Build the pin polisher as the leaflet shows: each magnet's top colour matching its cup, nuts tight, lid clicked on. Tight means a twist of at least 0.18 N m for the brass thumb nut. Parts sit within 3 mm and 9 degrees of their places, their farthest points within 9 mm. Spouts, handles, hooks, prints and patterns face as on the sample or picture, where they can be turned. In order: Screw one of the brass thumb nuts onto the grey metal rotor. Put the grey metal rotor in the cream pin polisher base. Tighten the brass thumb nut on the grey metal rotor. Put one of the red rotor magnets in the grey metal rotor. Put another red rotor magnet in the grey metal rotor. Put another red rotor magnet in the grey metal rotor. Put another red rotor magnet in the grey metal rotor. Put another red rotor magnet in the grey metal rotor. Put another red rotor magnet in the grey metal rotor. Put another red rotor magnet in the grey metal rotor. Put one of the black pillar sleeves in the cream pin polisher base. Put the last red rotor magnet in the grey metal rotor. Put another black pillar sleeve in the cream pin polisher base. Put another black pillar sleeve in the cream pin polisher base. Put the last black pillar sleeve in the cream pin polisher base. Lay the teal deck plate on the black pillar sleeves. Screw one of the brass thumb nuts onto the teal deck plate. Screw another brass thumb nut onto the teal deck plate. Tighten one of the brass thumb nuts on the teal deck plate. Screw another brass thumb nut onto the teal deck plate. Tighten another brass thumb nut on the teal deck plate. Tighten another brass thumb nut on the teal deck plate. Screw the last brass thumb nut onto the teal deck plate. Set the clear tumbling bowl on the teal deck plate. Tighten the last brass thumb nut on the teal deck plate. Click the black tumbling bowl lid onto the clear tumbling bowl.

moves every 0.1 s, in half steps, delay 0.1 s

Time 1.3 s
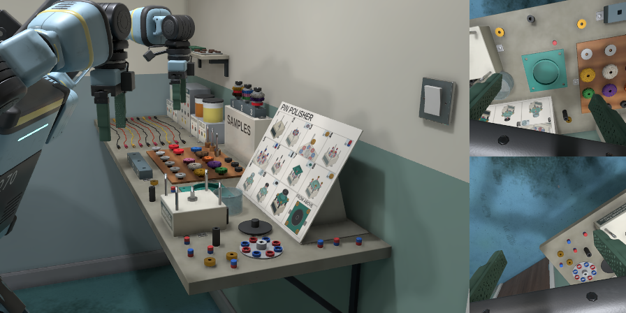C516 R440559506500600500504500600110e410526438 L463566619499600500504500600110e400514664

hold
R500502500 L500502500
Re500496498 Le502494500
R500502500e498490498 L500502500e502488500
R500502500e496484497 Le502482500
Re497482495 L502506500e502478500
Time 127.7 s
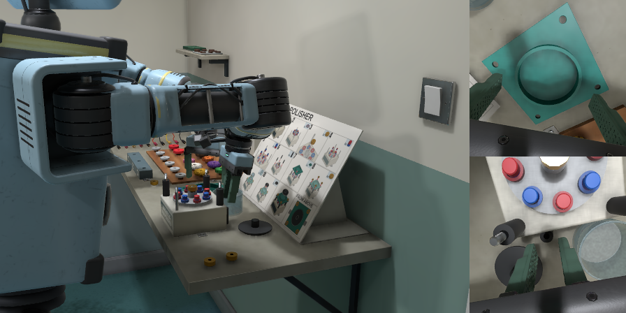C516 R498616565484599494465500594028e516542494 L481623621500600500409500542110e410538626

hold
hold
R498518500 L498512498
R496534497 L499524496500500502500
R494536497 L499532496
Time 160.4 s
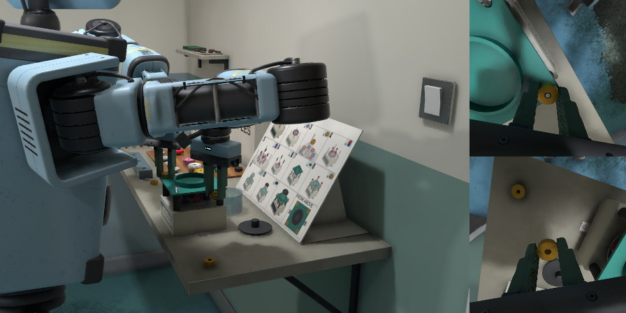C516 R491599525500600500423500563024e527531458 L457604571499600500414499551023e409519624

L500500502500614500500e498504502
L500500502500614500500
L500500502500612500500e498504502
L500500502500612500500
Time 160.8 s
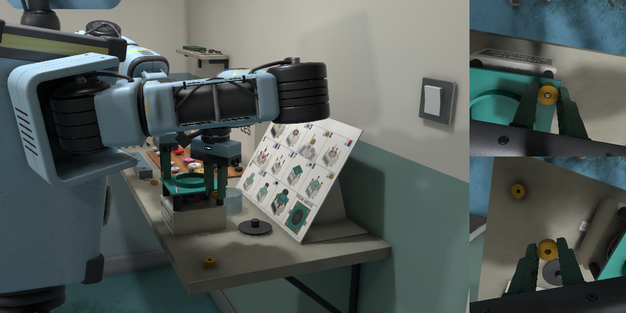C516 R492599525500600500423500563024e527531458 L457604571499600500482500598023e409520624

L500500502500614500500e500504502
L500500502500614500500
L500500502500612500500e500504500
L500500502500612502500
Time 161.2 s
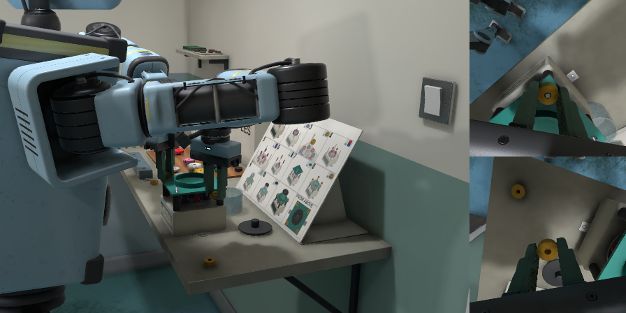C516 R491599525500600500423500563024e527531458 L457604571499600500562501578023e409522624

L500500502500614502500e500502500
L500500502500614500500
L500500502500614500500
L500502502500614500500e500502500
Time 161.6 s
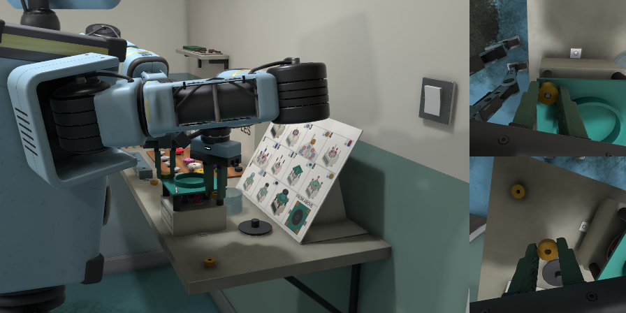C516 R491599525500600500423500563024e527531458 L457604571499600500600501505023e409523625

L500502502500614500500
L500502502500612500500
L500502502500612500500e500502500
L500502502502614500500
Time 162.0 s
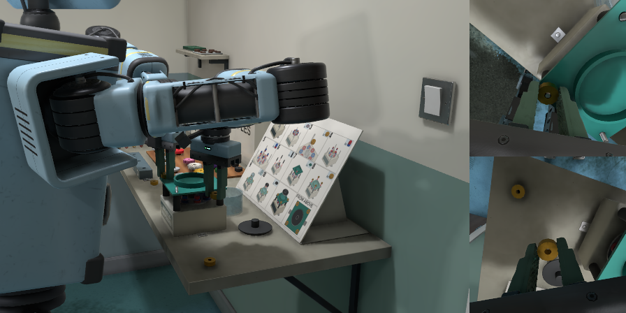C516 R491599525500600500423500563024e527531458 L457604571499600500570500428023e408524625

L500502502502614500500
L500502502500614500500e502502500
L500502502500614500500
L500502502500614500500
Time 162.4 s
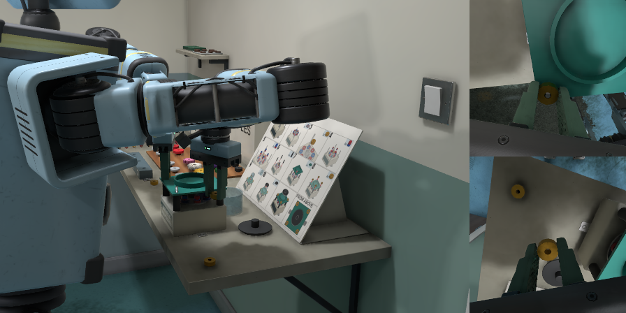C516 R491599525500600500423500563024e527531458 L457604571499600500491499400023e409524625

L500502502500592500500e500500498
L500502502500548500500
hold
hold
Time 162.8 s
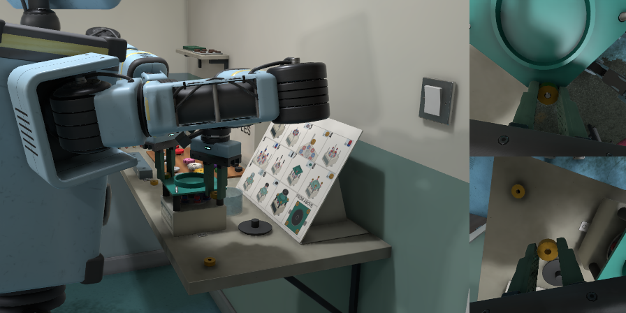C516 R491599525500600500423500563024e527531458 L457604571499600500434499425023e408524625

hold
L500500502500450500510
L500500502500402500509
L500502502500384500500e502496498
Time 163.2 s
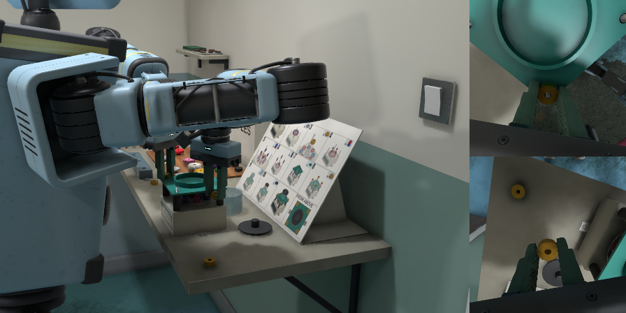C516 R491599525500600500423500563024e527531458 L457604571499600500444499417024e408525625

L500502500500384500500
L500500498502384500500
L500498498500384500500e503494496
L500500500500386500500
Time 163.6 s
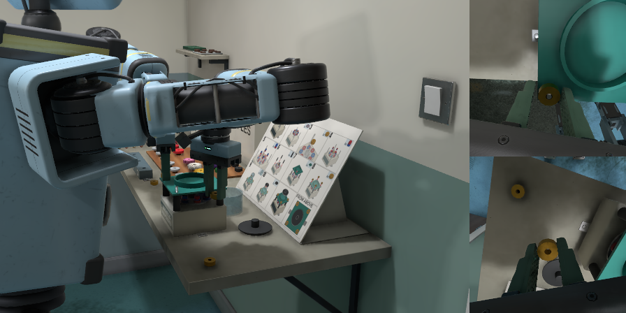C516 R491599525500600500423500563024e527531458 L457604571499600500528500404032e409524625

L500500500500386500500
L500500500500384500500e501494496
L500500500500384500500
L500500498500384500500
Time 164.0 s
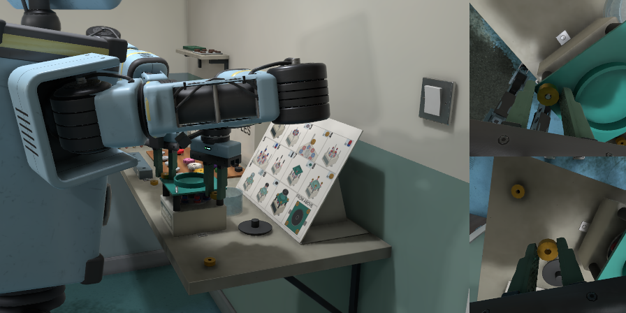C516 R491599525500600500423500563024e527531458 L457605571499600500591501459032e409523625

L500502500500384500500e502496498
L500500500500386500500
L500500500500386500500
L500500500500384500500e502494498
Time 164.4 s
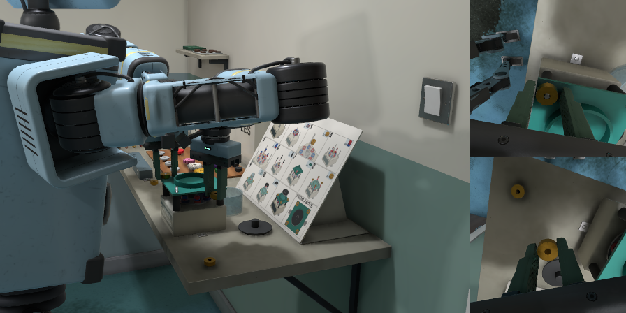C516 R491599525500600500423500563024e527531458 L457605571499600500590501543032e409522624

L500498500500384500500
L500498500500386500500e500492498
L500500500500392500500
L500500500500432500500
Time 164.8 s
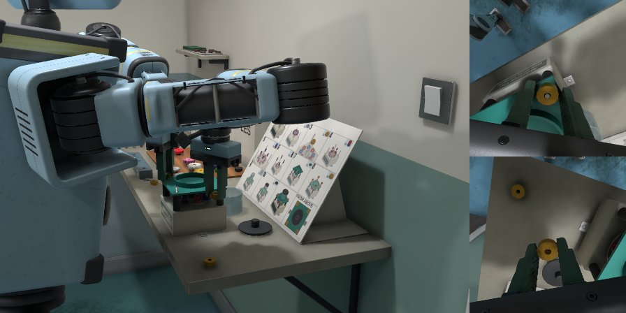C516 R491599525500600500423500563024e527531458 L457604571499600500526500597032e409521624

L500502500500476500500
hold
hold
L500500500500544500486
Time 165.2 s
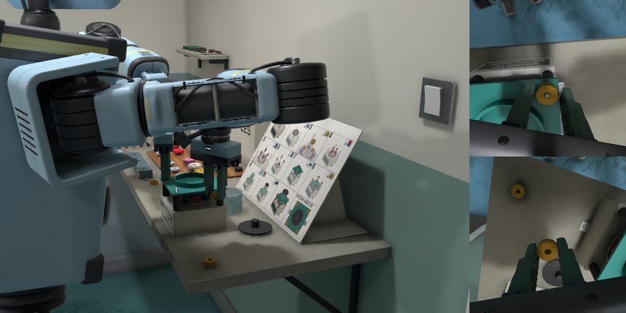C516 R491599525500600500423500563024e527531458 L457604571499600500495500600032e409521624

L500500500500586500500e500500500
L500500502500598500500
L500500502500600500500
L500500502500600500500e500502500
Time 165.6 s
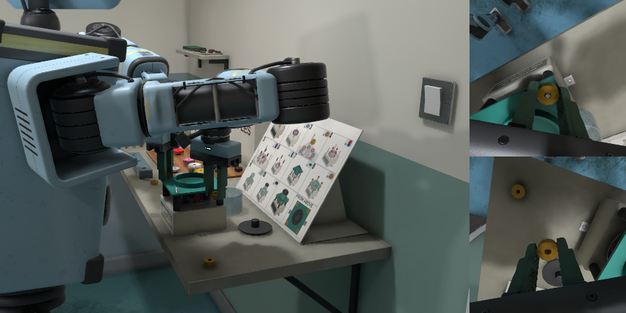C516 R491599525500600500423500563024e527531458 L457605571499600500544501590024e409522624

L500500502500600500493
L500500502500600500504
L500500502500602500500e500502500
L500500502500602500500
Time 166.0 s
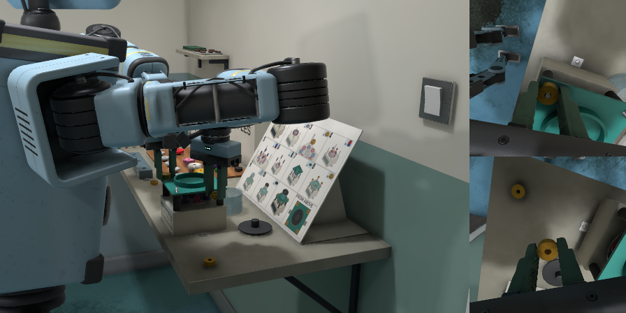C516 R491599525500600500423500563024e527531458 L457605570499600500593501536024e409523625

L500500502502598500500
L500500500500474500500e500498500
hold
hold
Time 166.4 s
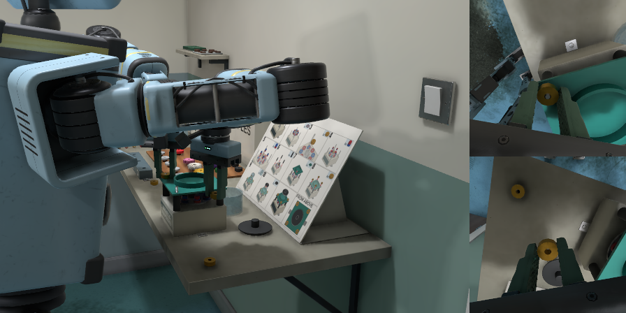C516 R491599525500600500423500563024e527531458 L457605571499600500600501493025e409523625

hold
hold
L500500500500512500504
L500500500500522500500
